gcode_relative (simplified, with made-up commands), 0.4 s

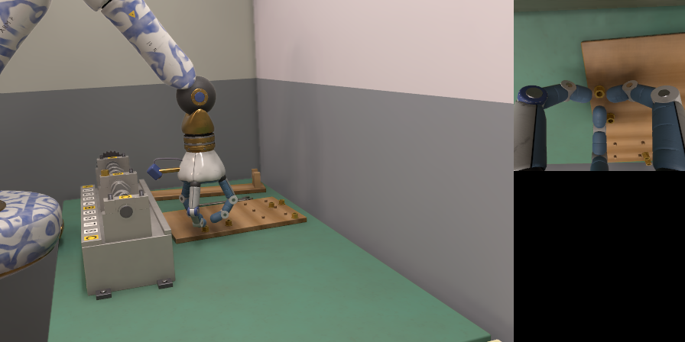R 498 -44 28, 0 0 -100, 52 85 0, 21, tips 0 -19 132, 16 9 133, -15 9 132. Base. Camera 306 -1027 353, 29 93 -22, 95 -30 -4

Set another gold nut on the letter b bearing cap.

G91 G1 X0.1 Y0.0 Z-12.0 A0.0 B0.1 C-0.8 S20.9
